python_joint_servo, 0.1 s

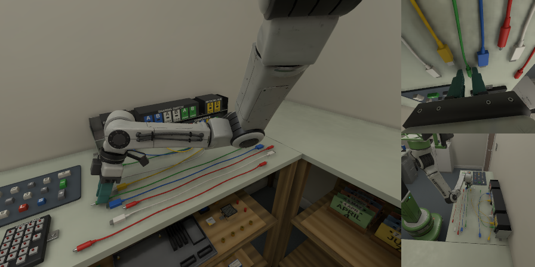R joints 38 36 -105 115 40 -77 -11, 665 301 22, 0 42 -91, -100 0 0, 21. Torso joints 550. Base. Camera 167 245 419, 78 -44 -45, -51 -86 -3
arm.servo_j([0.663, 0.623, -1.840, 2.007, 0.694, -1.345, -0.199])
arm.gripper.move(0.021)
torso.move(0.550)
base.move(0.000, 0.000, 0.000)

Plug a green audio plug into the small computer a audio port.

arm.servo_j([0.660, 0.618, -1.842, 1.994, 0.688, -1.336, -0.202])
